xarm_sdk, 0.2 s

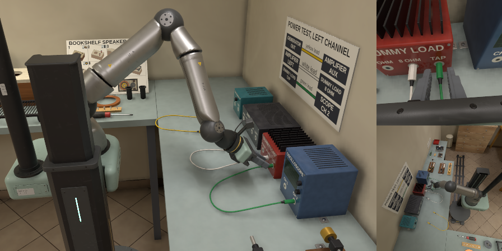R -74 -591 59, 0 -80 -60, -100 0 0, 25. Camera -948 -229 681, 88 -11 -47, -13 -99 0
arm.set_servo_cartesian([-73.7, -591.5, 58.5, -179.8, -53.1, -90.0])
arm.set_gripper_position(195)

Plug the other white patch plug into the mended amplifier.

arm.set_servo_cartesian([-63.2, -568.9, 75.5, -179.8, -53.1, -91.0])
arm.set_gripper_position(272)
